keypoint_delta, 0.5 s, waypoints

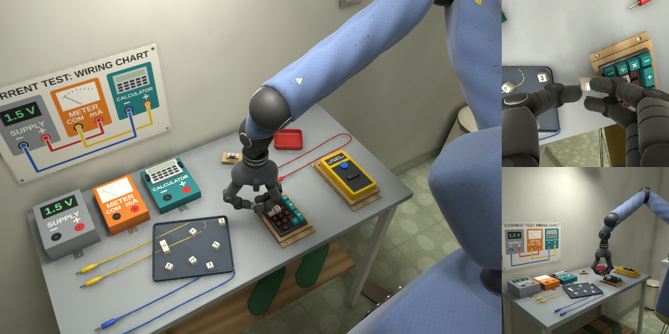R 12 888 674, -2 100 0, 100 2 8, 5, tips 0 -16 159, 15 15 161, -15 9 159. Camera 954, 0 74 68, 100 -1 0

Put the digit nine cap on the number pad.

R583510520508501493493500507t500502500i500496498m500500500
